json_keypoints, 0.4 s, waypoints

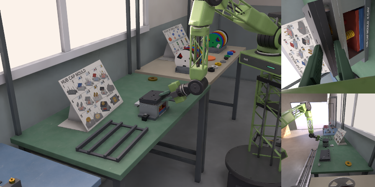R 823 -38 101, 51 -73 -46, -27 38 -89, 24. Base. Camera 1650 1397 788, -41 -83 -37, -90 44 -2
{"arm": {"points": [762.7, 49.1, 156.9, 829.2, -46.5, 120.7, 817.5, -29.7, 81.6]}, "base": [0.0, 0.0, 0.000]}

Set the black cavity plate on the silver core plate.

{"arm": {"points": [762.6, 48.8, 164.4, 825.1, -40.9, 110.0, 809.6, -18.5, 74.1]}, "base": [0.0, -0.1, 0.000]}
